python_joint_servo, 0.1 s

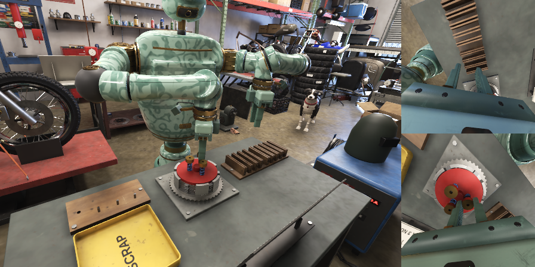R joints 90 22 -86 97 -133 112 153, 468 -61 977, 1 1 -100, -91 42 0, 24. L joints 100 44 -86 117 -124 116 107, 416 171 1041, -1 1 -100, 95 -31 -1, 34. Torso joints 331. Base. Camera 951 -299 1304, -81 39 -43, 40 91 6
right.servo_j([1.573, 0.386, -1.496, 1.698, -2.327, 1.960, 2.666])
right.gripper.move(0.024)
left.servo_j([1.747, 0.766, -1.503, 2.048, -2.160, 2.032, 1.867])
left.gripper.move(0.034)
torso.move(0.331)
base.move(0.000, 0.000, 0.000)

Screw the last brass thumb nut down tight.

right.servo_j([1.576, 0.385, -1.501, 1.696, -2.320, 1.954, 2.633])
right.gripper.move(0.034)
left.servo_j([1.747, 0.765, -1.503, 2.047, -2.160, 2.032, 1.866])
